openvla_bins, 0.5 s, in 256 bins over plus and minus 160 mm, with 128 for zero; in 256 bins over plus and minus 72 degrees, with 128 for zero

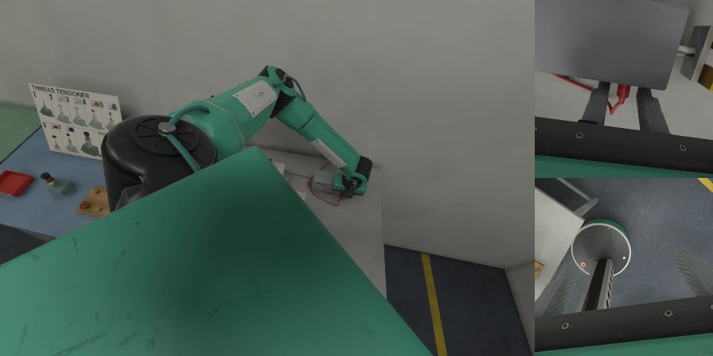R 531 220 152, 0 56 83, 54 69 -47, 110. L 296 67 921, 4 44 90, 97 18 -13, 30. Base. Head 57 56. Camera 847, 0 -56 -83

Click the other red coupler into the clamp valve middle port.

128 128 128 128 128 128 255 120 116 107 128 124 124 69 128 128 128 128 128
